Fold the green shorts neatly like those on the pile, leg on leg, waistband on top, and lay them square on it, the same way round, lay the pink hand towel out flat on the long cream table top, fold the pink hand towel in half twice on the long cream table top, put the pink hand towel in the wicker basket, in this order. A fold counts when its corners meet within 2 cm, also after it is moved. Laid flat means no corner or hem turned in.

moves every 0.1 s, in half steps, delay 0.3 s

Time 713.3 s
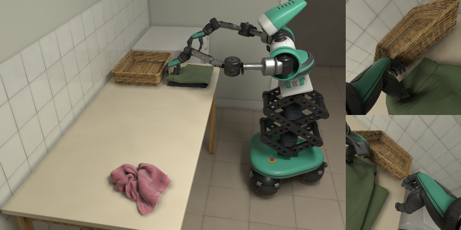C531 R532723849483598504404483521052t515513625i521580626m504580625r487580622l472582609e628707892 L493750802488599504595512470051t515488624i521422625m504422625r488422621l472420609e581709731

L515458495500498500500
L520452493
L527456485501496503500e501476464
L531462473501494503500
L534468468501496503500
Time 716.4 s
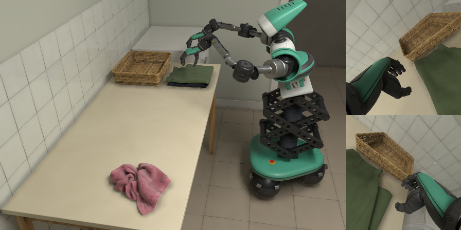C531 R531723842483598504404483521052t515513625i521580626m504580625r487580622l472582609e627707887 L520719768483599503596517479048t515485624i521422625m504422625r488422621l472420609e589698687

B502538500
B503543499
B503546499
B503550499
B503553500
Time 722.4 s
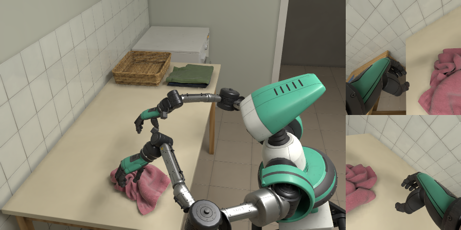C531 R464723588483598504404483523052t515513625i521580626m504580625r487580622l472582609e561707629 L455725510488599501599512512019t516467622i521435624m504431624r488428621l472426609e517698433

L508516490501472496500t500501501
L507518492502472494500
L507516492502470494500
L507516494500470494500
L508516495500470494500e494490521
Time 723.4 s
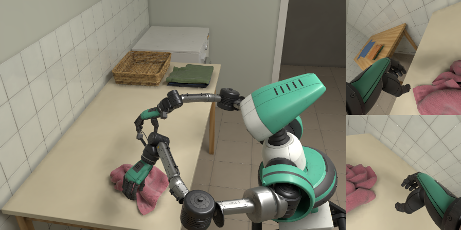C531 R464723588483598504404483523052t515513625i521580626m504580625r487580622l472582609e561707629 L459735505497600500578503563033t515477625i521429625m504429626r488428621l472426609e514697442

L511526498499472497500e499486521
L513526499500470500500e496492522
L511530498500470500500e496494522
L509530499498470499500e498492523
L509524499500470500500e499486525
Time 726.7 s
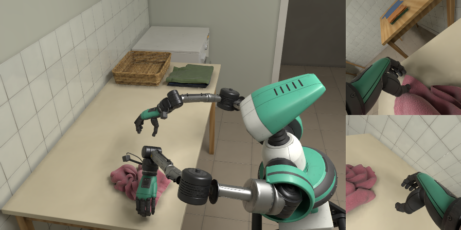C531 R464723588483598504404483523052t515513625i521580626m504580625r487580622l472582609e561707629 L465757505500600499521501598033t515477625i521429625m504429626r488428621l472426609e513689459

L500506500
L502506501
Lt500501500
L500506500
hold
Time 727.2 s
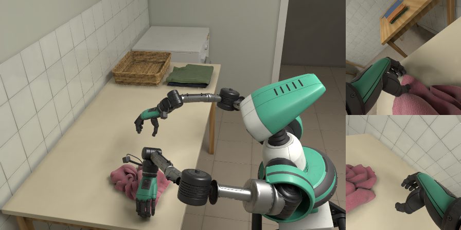C531 R464723588483598504404483523052t515513625i521580626m504580625r487580622l472582609e561707629 L465759505500600499521501598033t515477625i521429625m504429626r488428621l472426609e512690459

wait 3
Lt500502500
hold
hold
Lt500497500i500504500m500506499r500505500l500505500
hold
Li500505500r500505500l500505500
L501506498t500496500i500505500m500504500r500505500l500505500
Lm500504500r500505500l500505500
Lt500496500i500505500m500504500r500505500l500505500
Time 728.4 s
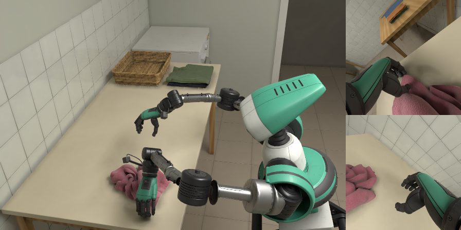C531 R465723588483598504404483523052t515513625i521580626m504580625r487580622l472582609e561707629 L465759505500600500521501598028t515476624i521432625m504433625r488432621l472430609e512690459

L501508498t501496500i500505500m500504500r500505500l501506500
Lt501495500i500505500m500504500r500505500l501506500
L501506498i500505500m500504500r500505500l500506500
Lt500494500i500505500m500504500r500505500l500505500
Lt500494500i500505500m500504500r500505500l500505500
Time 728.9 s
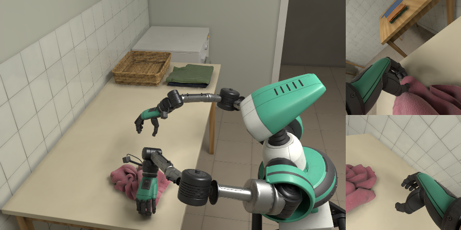C531 R465723588483598504404483523052t515513625i521580626m504580625r487580622l472582609e561707629 L465759505499600500521500598019t515473624i521440625m504440625r488440622l472438609e512690459

Lt500494500i500506500m500504500r500505500l500506500
Lt501494500i500506500m500504501r500505500l500506500
Lt501493500i500506499m500505500r500505500l500505500
Lt500495500i500505499m500505500r500504500
Li500503499r500503500
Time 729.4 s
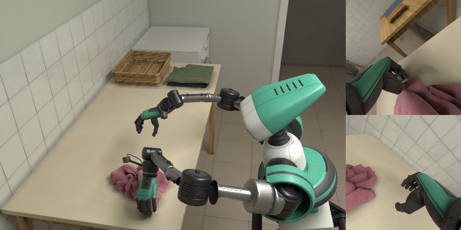C531 R465723588483598504404483523052t515513625i521580626m504580625r487580622l472582609e561707629 L465759505499600500521500598007t514468625i521446626m504445625r488447622l472446609e512690459

Lt502480493i499511495m500505497
L501506498t504465484i497519491m501509494
Lt507455475i496525487m501512493
L501506498
Lt506457476
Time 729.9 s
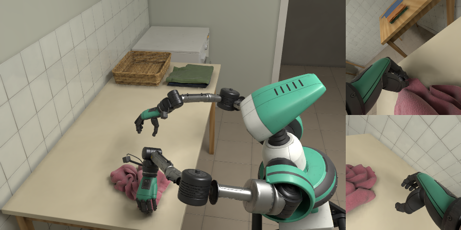C531 R465723588483598504404483523052t515513625i521580626m504580625r487580622l472582609e561707629 L465759505499600500521500598000t514465625i522450625m504450626r487453622l472451609e512690459

hold
hold
hold
L501508498
hold
L501506498
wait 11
L500500500
L499498502
L499492502
L499484502
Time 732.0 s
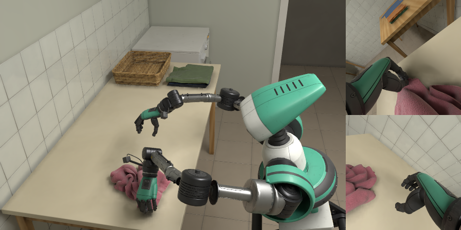C531 R465723588483598504404483523052t515513625i521580626m504580625r487580622l472582609e561707629 L466759505499600499521501598000t515464625i522451625m508451625r487453622l472451609e512690459

L497476503
L496472505
L498472506
L499472504e505480508
L499470504e509470510
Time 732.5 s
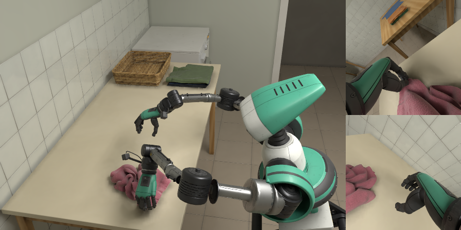C531 R464723588483598504404483523052t515513625i521580626m504580625r487580622l472582609e561707629 L465755506500600499521501598000t515464625i522451625m508451625r487453622l472451609e513689459

L499468504e507472511
L498474506e504488508
L496470505e504488506
L497476503e504490506
L499478502
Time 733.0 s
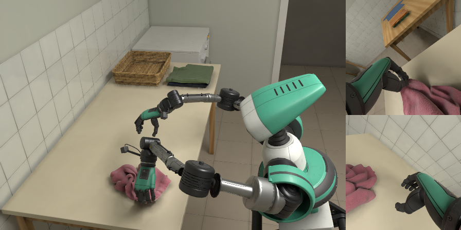C531 R465723588483599504404483523052t515513625i521580626m504580625r487580622l472582609e561707629 L464747507500600499521501598000t515464625i522451625m508451625r487453622l472451609e514683462

L499486502
L497488501
L500494500
hold
hold
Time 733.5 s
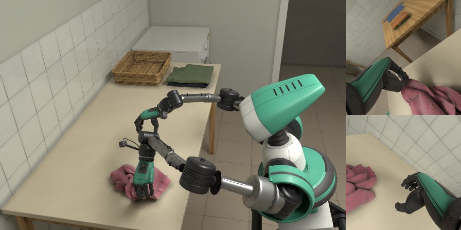C531 R464723588483598504404483523052t515513625i521580626m504580625r487580622l472582609e561707629 L463741508500600499521501598000t515464625i522451625m508451625r487453622l472451609e515681463

hold
L499494504500504500500
L496486505500510500500
L495478507500514500500
L495474509501518498500
L491466512501526498500
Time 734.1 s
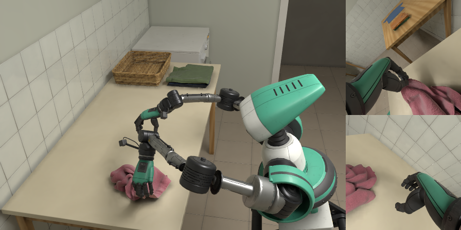C531 R464723588483598504404483523052t515513625i521580626m504580625r487580622l472582609e561707629 L463740508500600499523501597000t515464625i522451625m508451625r487453622l472451609e515680463

L489460513500530500500
L488456515502530501500
L488456515502530501500
L489454513500530500500e513476494
L491454514500530500500
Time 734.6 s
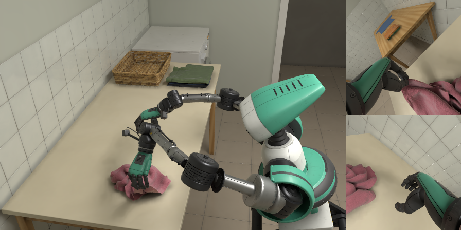C531 R464723588483598504404483523052t515513625i521580626m504580625r487580622l472582609e561707629 L461732511500600499544501590000t515464625i522451625m508451625r487453622l472451609e517677462

L491452514502532501500
L489456513502532501500
L489454513500530500500
L491454514499530502500
L493458512500530506500
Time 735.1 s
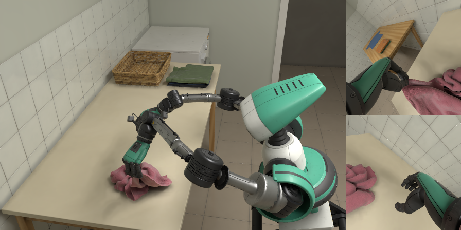C531 R465723588483598504404483523052t515513625i521580626m504580625r487580622l472582609e561707629 L458719515501600500568500573000t515464625i522451625m508451625r487453622l472451609e519672460

L494462511498528510500
L495462509498528512500
L496464511498528512500e513484483
L496464511498528512500
L496464509498528512500
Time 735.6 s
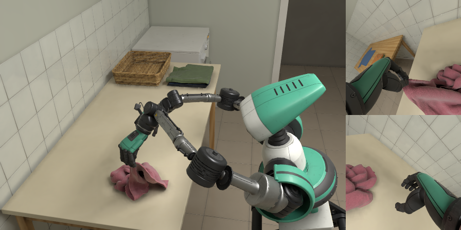C531 R464723588483598504404483523052t515513625i521580626m504580625r487580622l472582609e561707629 L455708519496600499586504552000t515464625i522451625m508451625r487453622l472451609e521669458

L496462509498528512500
L495462509498528512500
L495462509498528512500
L496462509498530512500
L495462507498528512500
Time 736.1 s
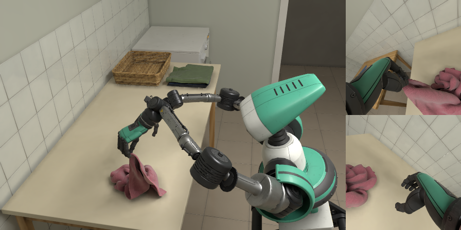C531 R464723588483598504404483523052t515513625i521580626m504580625r487580622l472582609e561707629 L453698522484599499595515527000t515463625i522451625m508451625r487453622l472451609e524666453

L497460507498528512500e510494480
L496460509500528513500i497518490e510494480
L496462509498528512500
L495466507498524510500
L496472505499520508500
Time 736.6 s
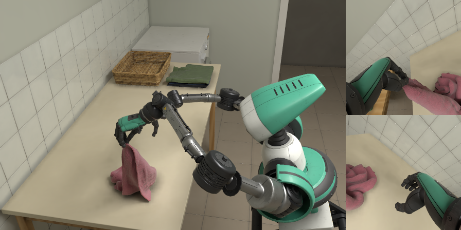C531 R464723588483598504404483523052t515513625i521580626m504580625r487580622l472582609e561707629 L452688524474596502596526501000t516461624i521456623m508449626r487453622l472451609e526665447

L499480504500516506500
L499486502500510504500
L499492502499506502500
L500496500
hold
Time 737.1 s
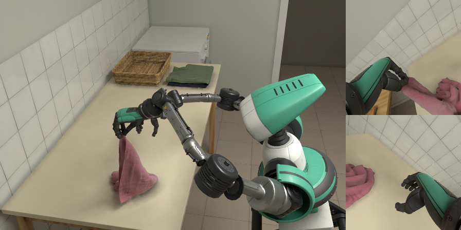C531 R464723588483598504404483523052t515513625i521580626m504580625r487580622l472582609e561707629 L450680526467594507592534482000t515461624i521455624m508450626r487453622l472451609e527665444

hold
hold
hold
hold
hold
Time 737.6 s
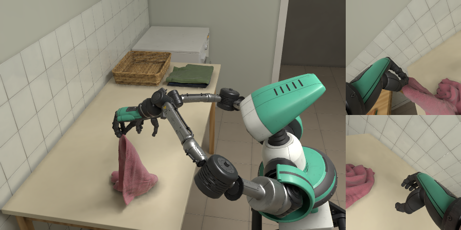C531 R464723588483598504404483523052t515513625i521580626m504580625r487580622l472582609e561707629 L450680526467594507592534480000t515461624i521455624m508450626r487453622l472451609e527666443

hold
hold
hold
hold
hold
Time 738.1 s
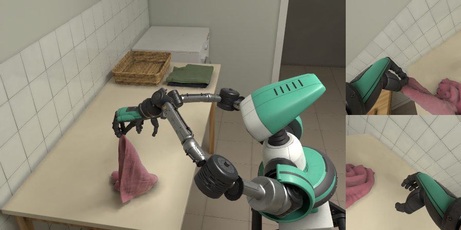C531 R464723588483598504404483523052t515513625i521580626m504580625r487580622l472582609e561707629 L450680526467594507592534480000t515461624i521455624m508450626r487453622l472451609e527666443

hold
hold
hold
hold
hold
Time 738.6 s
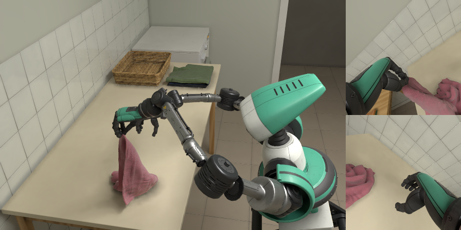C531 R464723588483598504404483523052t515513625i521580626m504580625r487580622l472582609e561707629 L450680526467594507592534480000t515461624i521455624m508450626r487453622l472451609e527666443

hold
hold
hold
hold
R500496500 L502496501
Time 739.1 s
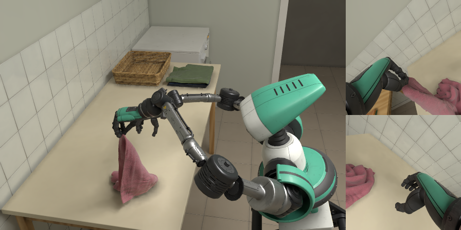C531 R464723588483598504404483523052t515513625i521580626m504580625r487580622l472582609e561707629 L450680526467594507592534480000t515461624i521455624m508450626r487453622l472451609e527666443

R503488499e500500496 L504488500e496502500
R503476499e501498492 L504476500e492502499
R503466499e502488488 L503466497e491494501
R504460500501500503500e507476488 L503460497499500502500e495484502
R503454499e509466486 L503454499e500476504
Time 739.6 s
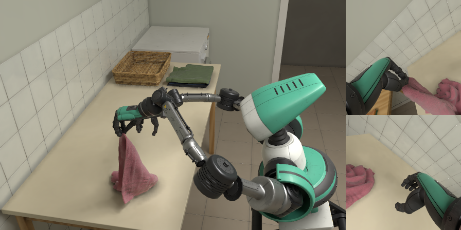C531 R465721588483598504404483523052t515513625i521580626m504580625r487580622l472582609e561707628 L451678526467594507592534480000t515461624i521455624m508450626r487453622l472451609e526666443

R502450501e506462485 L503448499e501472509
R502448501e502464484 L503448499e500474511
R500454500e504466484 L500456500e503474510
R500458500e506462485 L500460500502498501500e504470508
R501456498e508460486 L500456500e506466507
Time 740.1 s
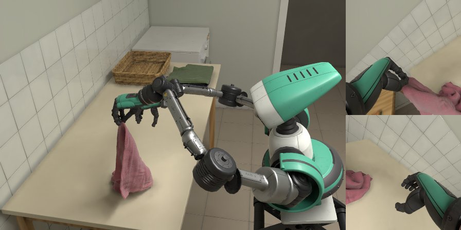C531 R465708588482598505404481523052t515513625i521580626m504580625r487580622l472582609e562700625 L452665526466594507592535480000t515461624i521455624m508450626r487453622l472451609e526661445

R501454498e508458486 L501454498e507464509
R500458500e507458488 L501456498e507466509
R500462500e506462489 L500462500e505468508
R500464500e506466489 L499464502e505470508
R500464500e506466489 L498464499e505470508
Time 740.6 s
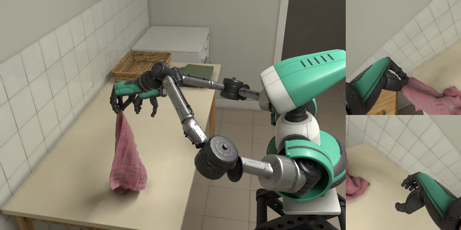C531 R465696588482598505404482523052t515513625i521580626m504580625r487580622l472582609e564689621 L452653526466594508592535481000t515461624i521455624m508450626r487453622l472451609e527652447

R500462500e504464489 L501462498e506470507
R502464501e504466489 L503464499e505470508
R502464501e504466489 L500464500e505470508
R500464500e504464489 L499464502e505470508
R500462500e502464488 L500462500e505470510
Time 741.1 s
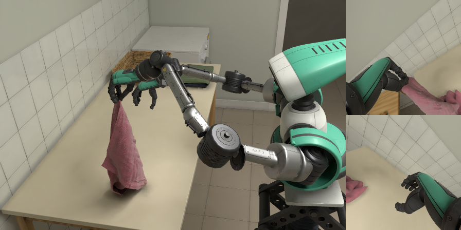C531 R465686588482598505404482523052t515513625i521580626m504580625r487580622l472582609e565679618 L451643526466594508592535481000t515461624i521455624m508450626r487453622l472451609e528644449

R500462500e502466488 L500462500498500499500e505470510
R500462500e502464488 L500462500e505468510
R500460500500500500500e502462488 L500460500e505468508
R500464500e502464488 L500462500e504470506
R500462500e502462488 L498462499e504470508
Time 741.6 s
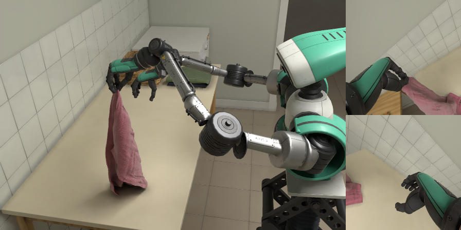C531 R465676588482598505404482523052t515513625i521580626m504580625r487580622l472582609e566670615 L451633526466594507592534480000t515461624i521455624m508450626r487453622l472451609e530636451

R500458500e502460488 L498458499e503468510
R500458500e500462487 L500456500e502468511
R500460500e500464487 L500460500e502470511
R500466500e500468487 L500466500e501474509
R500474500e502474488 L500474500e500480506
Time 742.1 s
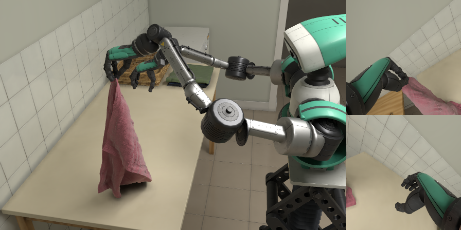C531 R465665588483598505404482523052t515513625i521580626m504580625r487580622l472582609e567660611 L451622526466594507592535480000t515461624i521455624m508450626r487453622l472451609e531627454

R500484500501500498500e500486489 L498484499e499492508
Re497498490 L498494499501500498500e498504510
Le500510506
Re499502497 Le500502504
hold
